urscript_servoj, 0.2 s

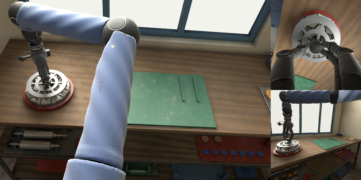R joints 104 5 -103 83 -81 15 138, 794 139 121, 0 -1 -100, 87 49 0, 35, tips 0 -31 176, 15 27 178, -15 26 178. Torso joints 603. Base. Camera -4 -320 986, 67 1 -74, 9 -99 7
servoj([1.8207, 0.0899, -1.7974, 1.4439, -1.4075, 0.2672, 2.4101])
rq_move(196)
set_thumb([0.000, -0.031, 0.176])
set_index([0.015, 0.027, 0.178])
set_middle([-0.015, 0.026, 0.178])
set_torso([0.603])
set_base([0.000, 0.000, 0.0000])

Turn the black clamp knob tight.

servoj([1.8388, 0.0820, -1.8270, 1.4420, -1.3854, 0.2974, 2.3883])
rq_move(219)
set_base([0.000, 0.000, 0.0001])
